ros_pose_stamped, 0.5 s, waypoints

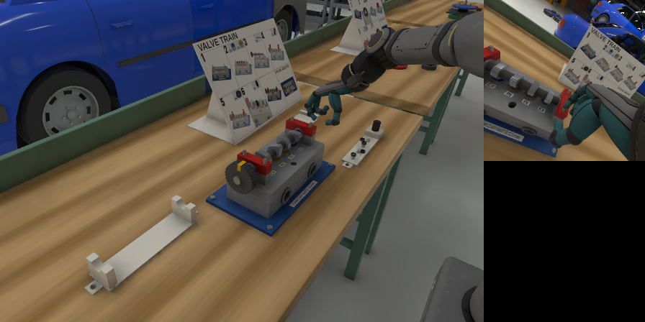R 513 -187 1002, -2 21 -98, 97 -21 -6, 17, tips 14 18 91, 14 57 92, 5 37 63. Base. Camera 228 527 1388, 48 -68 -56, -80 -59 3
pose: {position: {x: 0.5130, y: -0.1871, z: 1.0022}, orientation: {x: -0.777, y: -0.621, z: -0.058, w: 0.088}}
gripper: {position: 0.0169}
thumb: {thumb_x: 0.0136, thumb_y: 0.0177, thumb_z: 0.0908}
index: {index_x: 0.0144, index_y: 0.0573, index_z: 0.0919}
middle: {middle_x: 0.0050, middle_y: 0.0370, middle_z: 0.0628}
base: {forward: 0.0000, left: 0.0000, turn_left: 0.000}

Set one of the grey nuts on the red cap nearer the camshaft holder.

pose: {position: {x: 0.4641, y: -0.3005, z: 0.9456}, orientation: {x: -0.843, y: -0.537, z: -0.018, w: 0.028}}
gripper: {position: 0.0104}
thumb: {thumb_x: 0.0144, thumb_y: 0.0239, thumb_z: 0.0896}
index: {index_x: 0.0154, index_y: 0.0535, index_z: 0.0905}
middle: {middle_x: 0.0050, middle_y: 0.0370, middle_z: 0.0618}
